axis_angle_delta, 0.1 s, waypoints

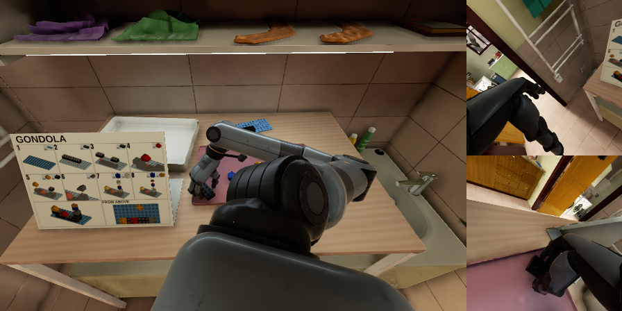R 270 -443 25, 0 0 -100, 56 83 0, 43, tips 17 17 124, 26 77 125, 6 76 124, -13 41 67. L 552 86 348, 0 0 -100, -100 0 0, 96, tips 17 13 122, 29 -106 123, 6 -107 125, -18 -107 121. Base. Head -75 45. Camera 72 -79 595, 19 -69 -70, -96 -27 0

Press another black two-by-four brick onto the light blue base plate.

right position: 0.0 0.0 0.1; rotation: 0.26 -0.33 -0.91 0.9; gripper: 3.9; thumb: 0.0 0.3 0.0; index: 0.0 -0.3 0.0; middle: 0.0 -0.3 0.0; ring: 0.0 0.0 -0.1
left position: 0.0 0.0 0.0
base: 0.0 0.0 0.0
head: 0.3 0.0
